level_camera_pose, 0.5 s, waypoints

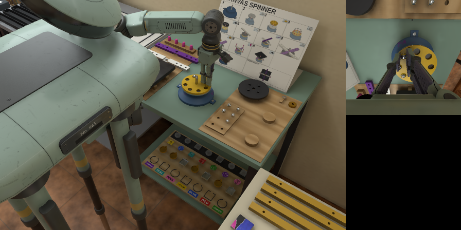R 131 763 960, 0 100 0, -61 0 -79, 14. Base. Camera 836, -1 71 70, 100 1 0
R533691490500600500439500421014 B500500500

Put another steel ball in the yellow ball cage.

R533687490500600500438500421020
